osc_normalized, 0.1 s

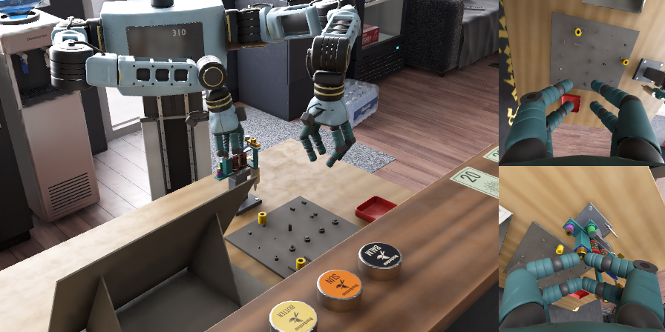R 368 142 973, 5 20 -98, -97 22 0, 4, tips 19 -10 108, 19 10 109, -19 5 108, -19 -5 108. L 558 318 1059, 0 -1 -100, -72 -69 0, 24, tips 19 20 131, 19 -20 131, -19 -20 131, -19 20 131. Base. Camera 1593 21 1639, -86 11 -49, 14 99 -3

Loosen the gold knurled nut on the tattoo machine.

[-0.027, -0.008, 0.000, 0.002, -0.003, 0.330, 1.00, 0.000, 0.006, -0.003, 0.000, 0.000, 0.000, 0.000, -0.007, -0.007, 0.000, 0.007, -0.007, 0.000, 0.000, 0.000, 0.000, 0.000, 0.000, 0.56, 0.000, 0.000, 0.000, 0.000, 0.000, 0.000, 0.000, 0.000, 0.000, 0.000, 0.000, 0.000, 0.000, 0.000, 0.000]
